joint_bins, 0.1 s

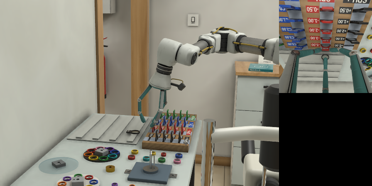R joints 100 38 -95 117 78 -83 15, 605 -84 62, 24 2 -97, 41 91 12, 34, tips 0 -23 199, 20 12 200, -20 12 199. Torso joints 291. Base. Camera 244 1353 542, 26 -93 -24, -96 -27 0

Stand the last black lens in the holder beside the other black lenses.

128 126 125 124 122 132 128 49 128 128 128 128 128 128 128 128 128 128 128 128 128
